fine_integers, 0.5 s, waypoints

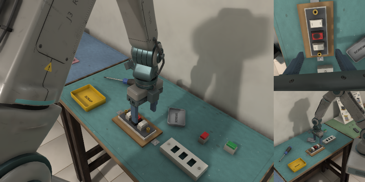R 494 -65 92, 0 -1 -100, 88 -47 0, 73. Base. Camera -13 -214 589, 75 26 -61, 34 -94 2
49408,-6537,9171,26880,16142,-122,7261,0,0,0

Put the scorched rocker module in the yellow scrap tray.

50760,-3539,8259,26946,16171,-24,5061,-1,0,-1
